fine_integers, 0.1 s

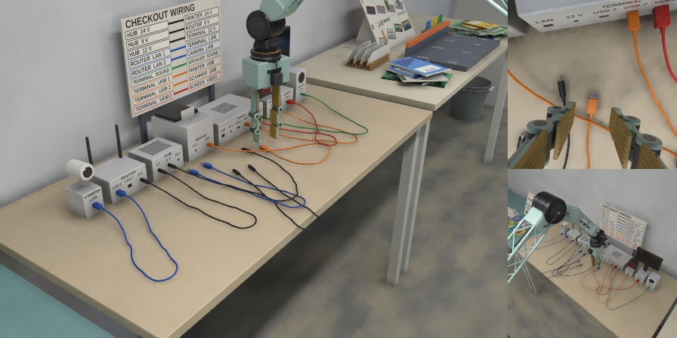R 912 6 861, 0 0 -100, -28 -96 0, 52. Base. Camera -14 1279 1567, 54 -70 -47, -80 -60 -1
91153,599,86057,31098,-4389,-37,5182,0,0,0

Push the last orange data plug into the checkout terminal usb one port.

91270,677,83857,31117,-4253,-37,2982,-2,-1,3
